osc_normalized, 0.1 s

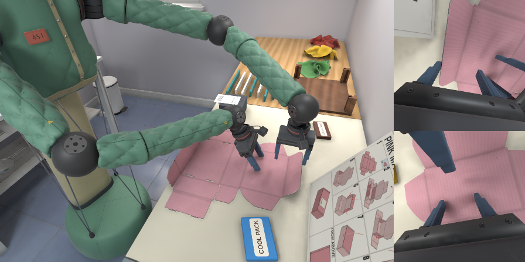R 859 259 18, 48 13 -87, 26 -96 0, 68. L 962 288 61, -2 -1 -100, -96 -27 2, 83. Base. Camera 1113 -410 699, -50 62 -61, 80 59 -6

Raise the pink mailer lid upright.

[-0.003, 0.001, 0.003, 0.000, 0.000, 0.000, -0.24, -0.057, -0.016, 0.023, 0.000, 0.000, 0.000, -0.46, 0.000, 0.000, 0.000]
